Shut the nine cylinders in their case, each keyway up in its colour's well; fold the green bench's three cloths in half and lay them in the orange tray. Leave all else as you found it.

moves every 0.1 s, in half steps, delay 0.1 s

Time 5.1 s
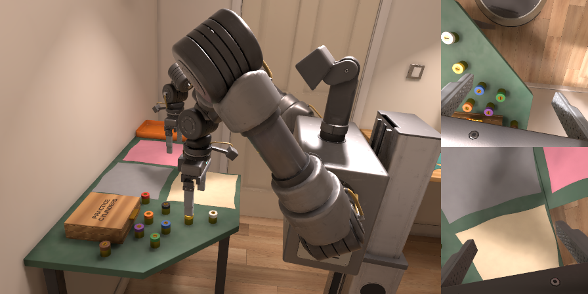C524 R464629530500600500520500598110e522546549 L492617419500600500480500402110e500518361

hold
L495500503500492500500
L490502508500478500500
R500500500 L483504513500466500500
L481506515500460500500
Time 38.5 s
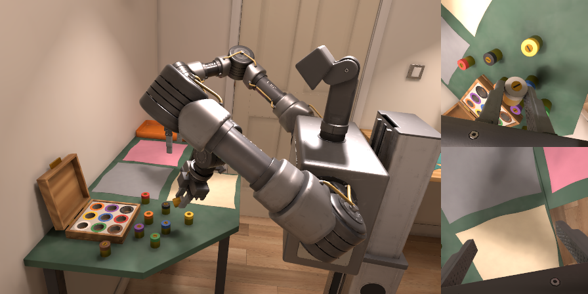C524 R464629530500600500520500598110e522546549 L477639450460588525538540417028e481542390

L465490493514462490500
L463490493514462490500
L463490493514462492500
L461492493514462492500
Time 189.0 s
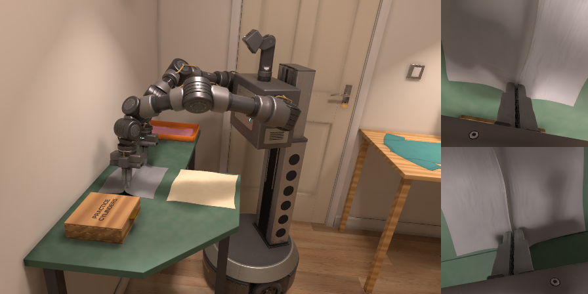C524 R428657548499599486400500509002e456570613 L424657497498599483599501490002e486569510

R502456500 L502454502
R500452500 L500452500
R500452500 L500454500
R500454500 L500456500
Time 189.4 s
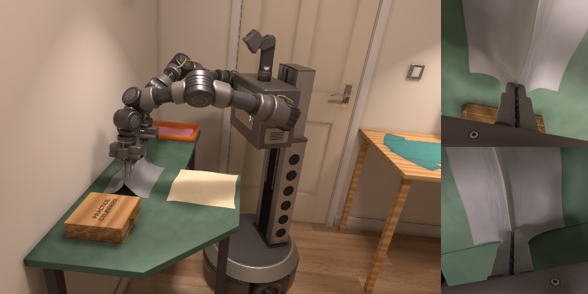C524 R429648548499599486400500509002e458564613 L424648497498599483599501490002e487564511

R500456500 L500456500
R500458500 L500458500
R500460500 L500460500
R500464500 L500464500
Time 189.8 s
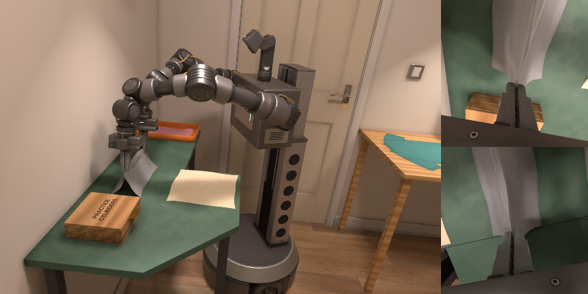C524 R429640548499599486400500509002e460559613 L423640497498599483599501490002e488559513

R500470500 L500468500
R500482500 L500482500
L500492500
hold
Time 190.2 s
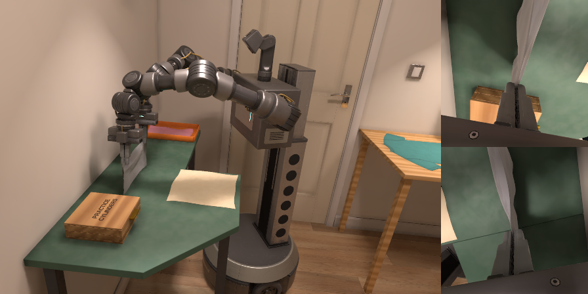C524 R429634548499599486400500509002e462556613 L424634497498599483599501490002e488556515

hold
hold
hold
hold
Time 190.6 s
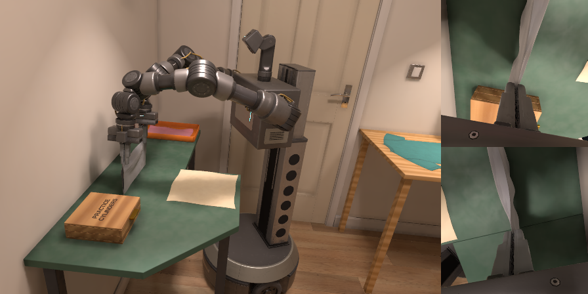C524 R429634547499599486400500509002e462556613 L423634497498599483599501490002e488556515

hold
R510494502500504500500 L504496501500502500500e501500494
R520488502502508500500 L507490503500506500500e504494491
R530482504502510500500 L511484504500510500500
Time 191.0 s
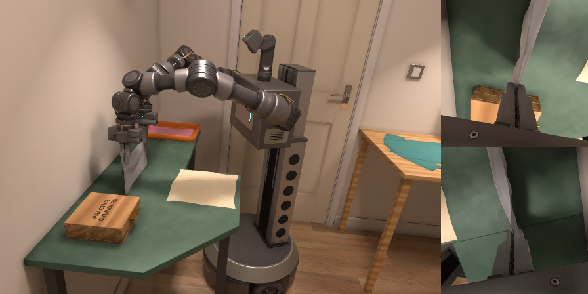C524 R429634548499599486401500510002e462555613 L424633497498599483599501490002e488556515

R536482503502512500500 L515480507500514500500
R540480504502516500500 L517480507500516500500
R547478501502518498500 L517480507500518498500
R553480502502518498500 L519480510502518498500
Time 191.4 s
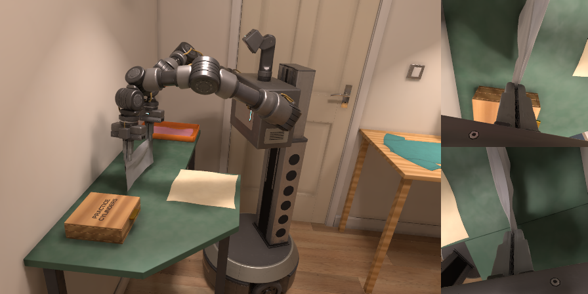C524 R435630548497599488402500518002e462552615 L426630499496598483598500481002e491552511

R557482501502520498500e511476504 L522482510502520498500
R557484501502520498500 L524484513502520500500
R557486501504522499500 L524486513500522500500
R557492499504522499500 L522490512502522500500
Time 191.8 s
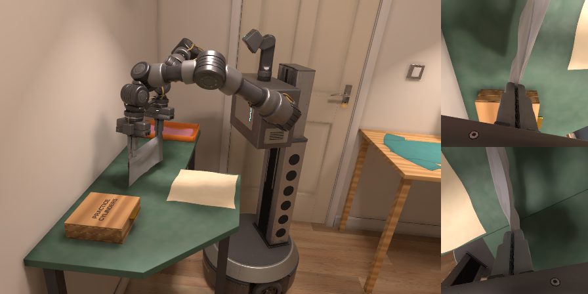C524 R447626548496599490405500533002e465547616 L431626501495599485594500467002e497546507

R559494499502522498500 L522494514502522498500
R559498499502522498500 L524498515502522498500
R559498499502522498500 L526498515500522498500
R560500497502522498500 L525498517500522500500
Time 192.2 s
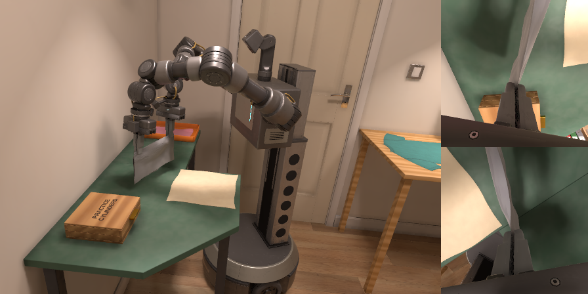C524 R457625548496600492411500545002e466546615 L434625503493599486589500455002e500543504

R560500495502522498500 L525498517500522500500
R560500495503522496500e517496483 L527500517502522500500
R558500495503522496500e523488484 L527500517502522498500
R554500496503520496500e527482485 L525500517502522498500
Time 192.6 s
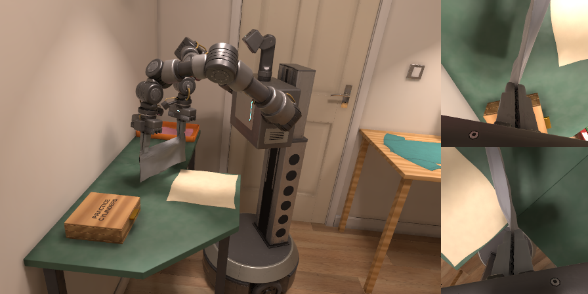C524 R469625547496600494418500558002e468546613 L439625506491599488582500442002e505540500

R550500495502520498500 L523500517500520498500
R542500496502518498500 L519500516500516500500e517482497
R535500497500514498500 L518500514500514500500e516478503
R527500497500510498500 L514500511500512500500e513480505
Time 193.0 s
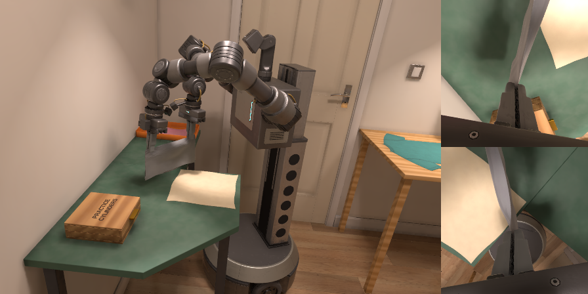C524 R478625546496600496427500568002e473544609 L444625509490599489573500432002e508538498

R523500498500508498500 L511500508500510498500e509488504
Le506492503
L504500501
R500500500
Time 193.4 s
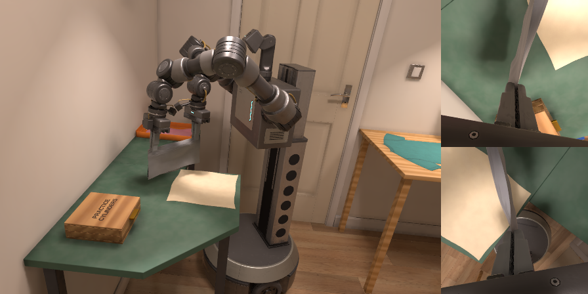C524 R483625546497600497431500572002e474544608 L446625511490599490569500427002e510535499

hold
hold
hold
B500500499
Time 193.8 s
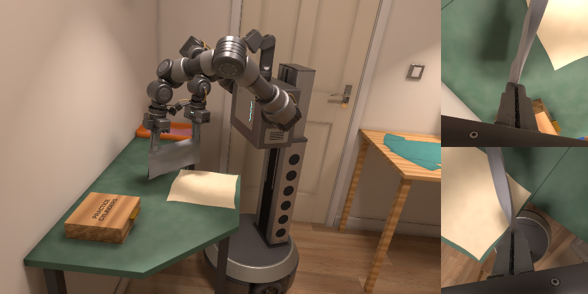C524 R483625546497600497431500572002e474544608 L446625511490599490569500427002e510535499

B500500491
B500500476
R500498502500502500500 L497500504 B500500458
R497498506 B500500443
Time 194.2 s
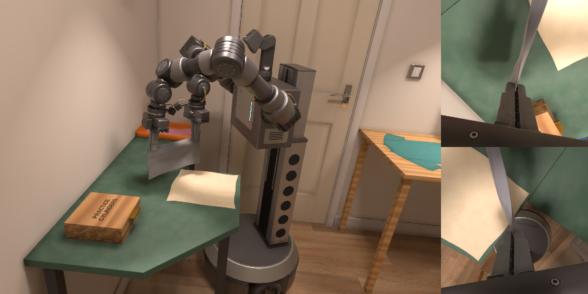C524 R481625547497600497433500574002e474544611 L444625514490599491567500426002e507535500

B500500433
L499498504 B500500429
L500498502 B500500426
R502500500 B500500429
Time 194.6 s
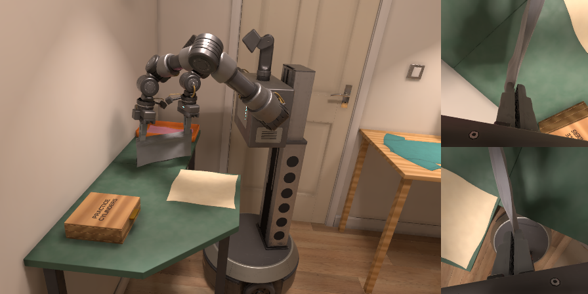C524 R471625565497600498447500585002e475544628 L428625538489599493553500415002e488535513

B500500436
L502500500 B500500449
B500500463
L503500494502500502500 B500500480
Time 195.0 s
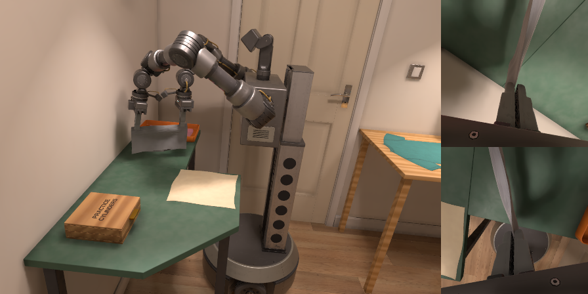C524 R464625584496600498464501593002e480544645 L417625566488599494536499407002e472535530

R501500494
R501500494502500500500 L501500494 B500500499
B500500498
B500500495
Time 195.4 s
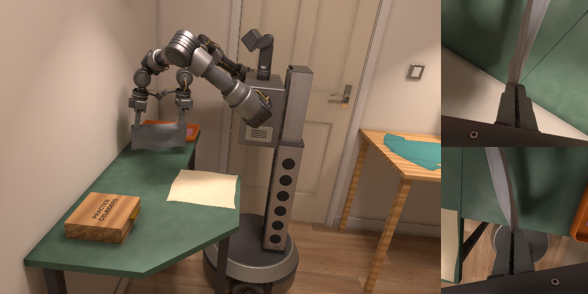C524 R464625587496600499467500595002e482544647 L416625570486599496533500405002e469535533

B500500493
B500500492
B500500491
B500500490
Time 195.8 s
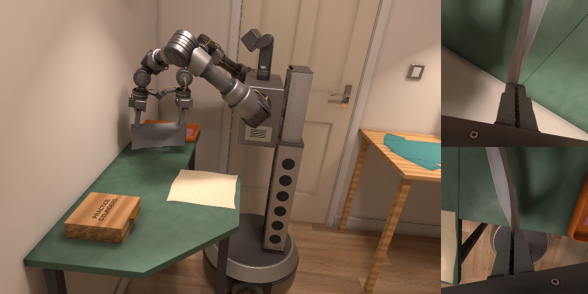C524 R463625589496600499469500595002e483544649 L416625574486599496531500405002e467535535

B500500488
B500500487
B500500485
B500500484
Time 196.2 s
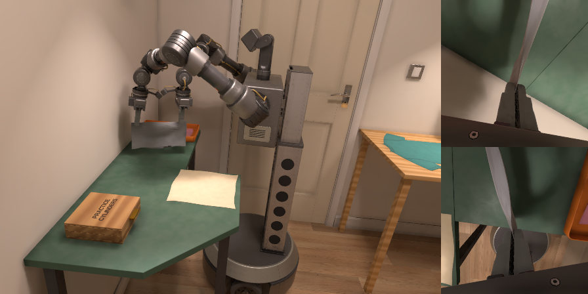C524 R463625592496600499472500596002e484544651 L415625578486599496528500404002e466535537

B500500484
B500500484
B500500483
B500500481
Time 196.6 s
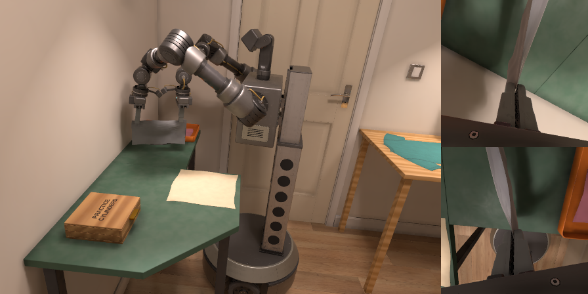C524 R462625597496600499477500597002e486544655 L413625585486599497523500403002e462535542

B500500481
B500500481
B500500482
B500500482
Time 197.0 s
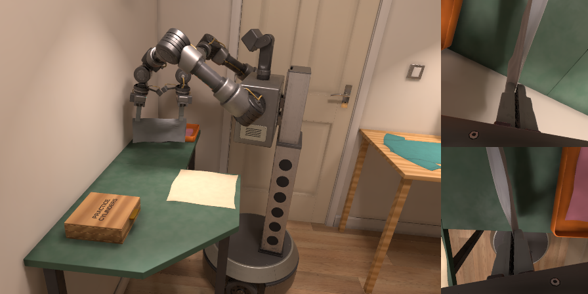C524 R462625602496600500482500598002e488544659 L412625593486599498518500402002e459535548

B500500482
B500500482
B500500482
B500500483
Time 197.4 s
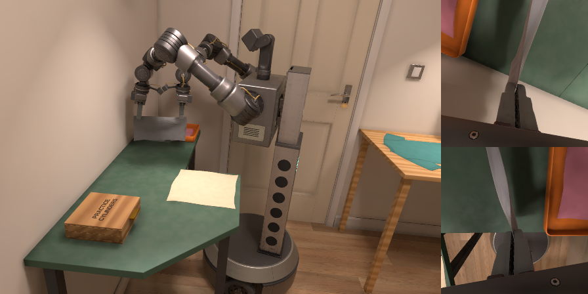C524 R461625608496600500487500599002e491544663 L412625601486599498513500401002e456535554

B500500484
B500500485
B500500486
B500500487
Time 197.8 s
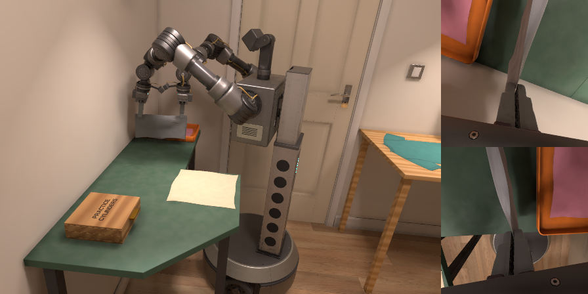C524 R461625613496600500492500600002e493544667 L411625609486599499508500400002e453535559

B500500488
B500500489
B500500491
B500500493
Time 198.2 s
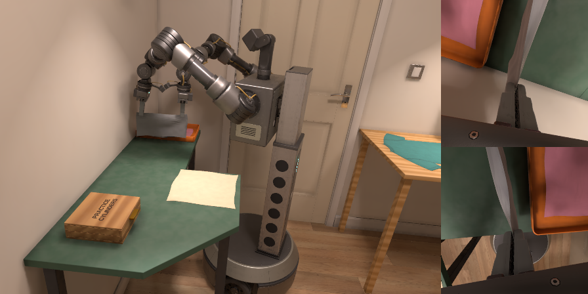C524 R461625617496600500495500600002e496544670 L411625614486599500505500400002e452535563

B500500494
B500500495
hold
hold
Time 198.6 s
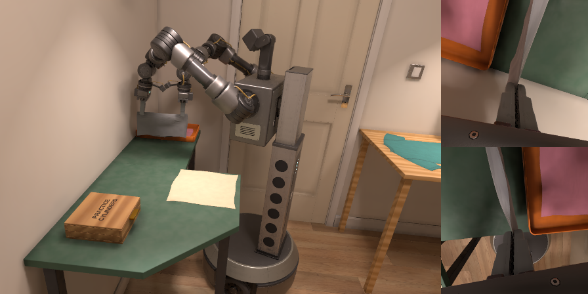C524 R462625619496600500497500600002e497544671 L411625617486599500503500400002e451535565

hold
hold
hold
hold
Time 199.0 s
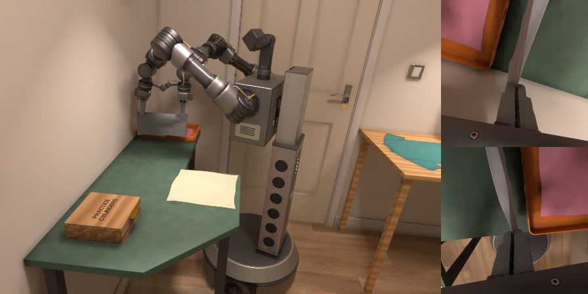C524 R462625619496600500497500600002e497544671 L411625618486599500503500400002e451535566

hold
hold
hold
hold
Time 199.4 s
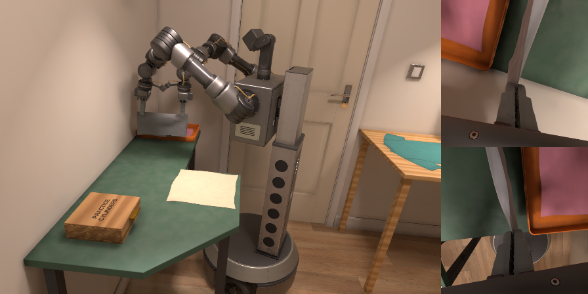C524 R462625619496600500497500600002e497544671 L411625618486599500503500400002e451535565

hold
hold
hold
hold
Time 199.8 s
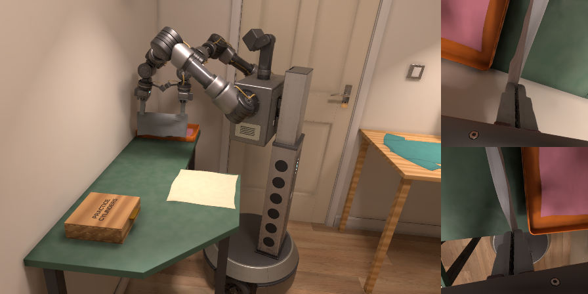C524 R462625619496600500497500600002e497544671 L411625618486599500503500400002e451535565

hold
hold
hold
hold
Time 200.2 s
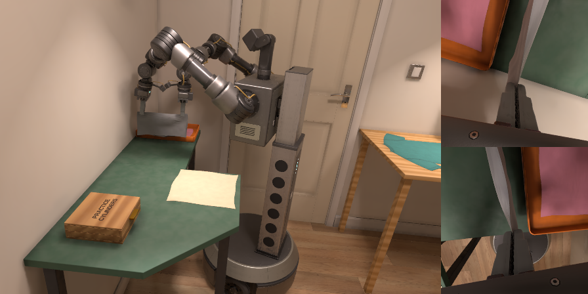C524 R462625619496600500497500600002e497544671 L411625618486599500503500400002e451535565

hold
hold
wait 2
R501500504 L501500506
R502500511500502500500 L502500513500502500500
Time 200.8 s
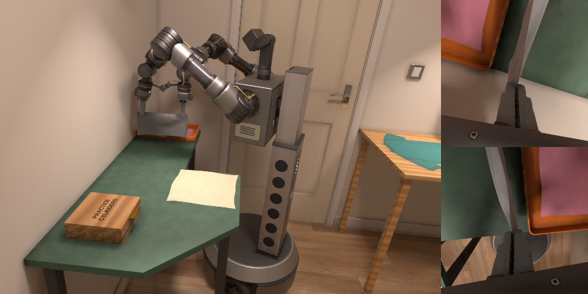C524 R462625619496600500497500600002e497544671 L411625618486599500503500400002e451535566

R503500517500504498500 L502500521498504500500
R503500519 L503500525
R504500523498504498500 L502500531500504500500e509496530
R503500527498504498500 L504500533500504500500e508496532
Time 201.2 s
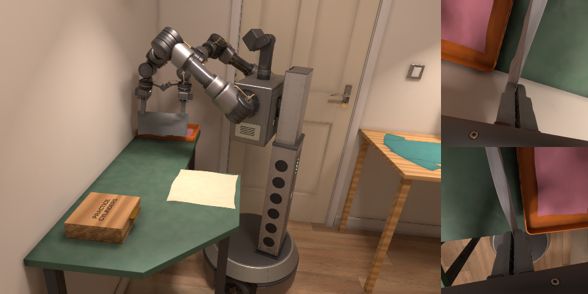C524 R462625621497600500499500600002e497544673 L412625621486599499501499400002e451535569

R505500529501506496500e494510529 L503500537500506498500e509496536
R504500531501506496500e493512527 L505500540500506498500e507500536
R505502529501506496500e494512529 L502500541500506498500e509502536
R505500529e499508528 L503500539500506500500e509502536
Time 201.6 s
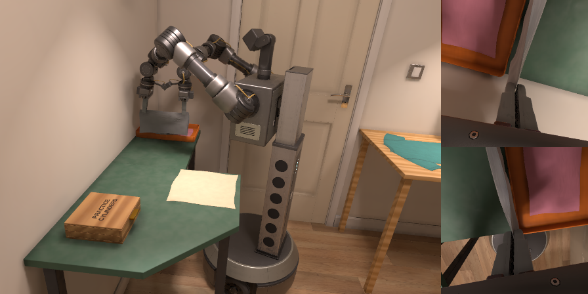C524 R463625627499600500502500600002e496546679 L412626628487599500498500400002e453535576

R505500529500504498500 L503500537500506500500e510502534
R503500527500504498500 L504500533e510502532
R502500523501504496500 L503500529500504500500e507502528
R503500519501504496500 L503500525e506502523
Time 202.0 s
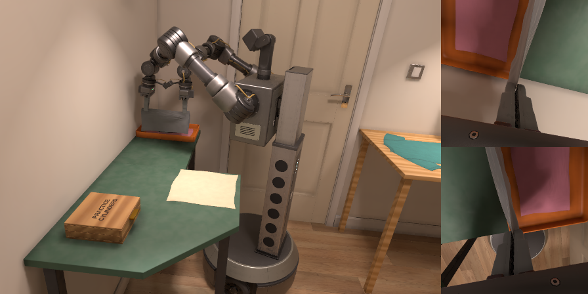C524 R463626633500600500505500600002e495547685 L413626636487599500495499400002e455535584

R501500514 L502500521e505502517
R502502511 L501502514502502500500e504502513
R502510509500502500500e493518513 L500510510
R501518504e487530514 L501518504
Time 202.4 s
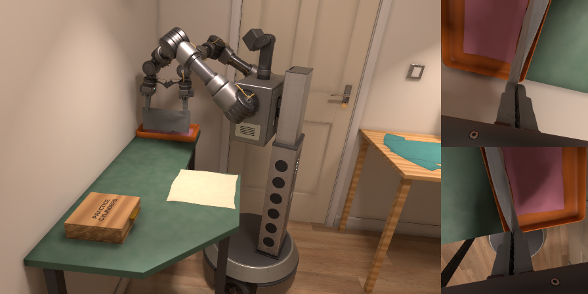C524 R464626636502600500507500600002e495547687 L413626639487599501493500400002e455536587

R500528502e482538511 L500528502
R500530502e484538509 L500530502
R502530502e486536510 L500530502
R501526504e488532510 L501526504
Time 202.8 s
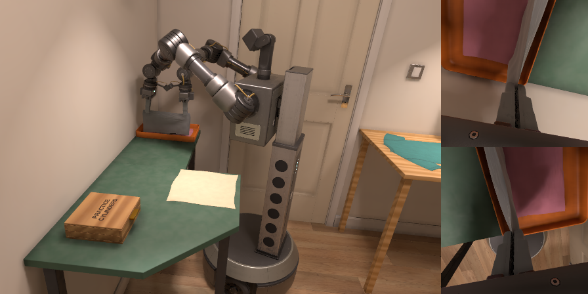C524 R464630636502600500507500600002e493553689 L413630640487599501493500400002e454538587

R502522509 L502522509
R501520514 L501518514
R502518521 L502518521
R502518523 L501518525
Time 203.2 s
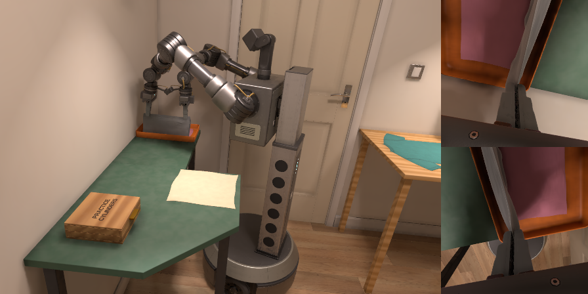C524 R464635638502600500507500600002e491558691 L414635641487599501493500400002e453541589

R503522527 L503522527
R503526529 L503526529
R502528531e502514531 L502528531
R502530533e505508529 L502530533
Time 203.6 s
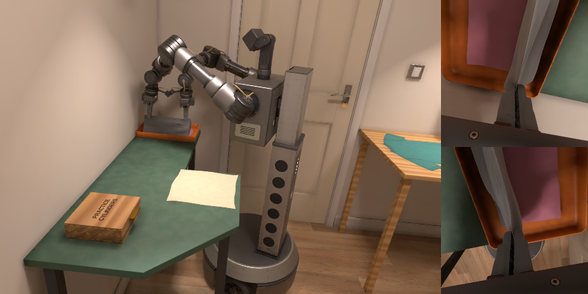C524 R464639643502600500507500600002e491561696 L414639647487599501493500400002e452544594

R504532533e507504530 L504530533
R504532533e507504530 L504532533
R504532533e507502528 L504532533
R504532533e507500526 L502534533
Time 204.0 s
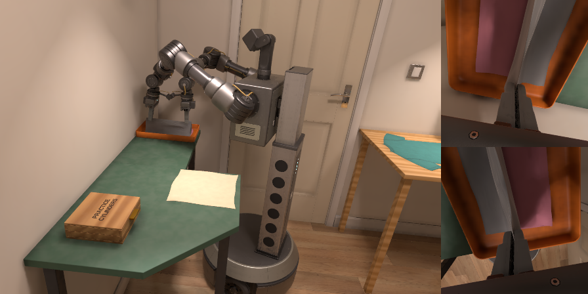C524 R465646650502600500507500600002e492563703 L415646654488599501493500400002e453552602

R504532533e508498522 L502534533
R502532533e508504524 L502534533
R502532533 L504532531
R502530531 L504530531
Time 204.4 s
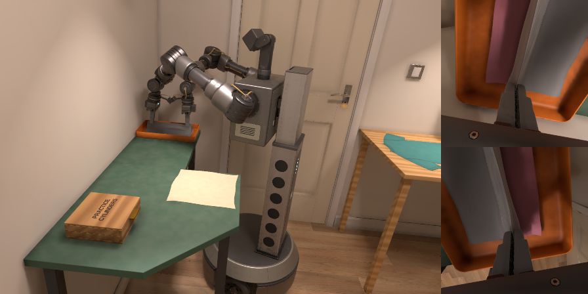C524 R465652656502600500507500600002e493563706 L415652659488599501493500400002e453557607

R503526529 L503526529
R503524525 L501524527
R504518521 L502518521
R503512517 L503512517
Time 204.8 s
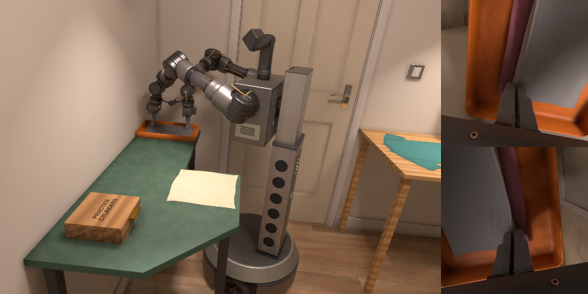C524 R466658662502600500507500600002e494567711 L416658665487599501493500400002e455563613

L502506511
R500504502
hold
R500500500
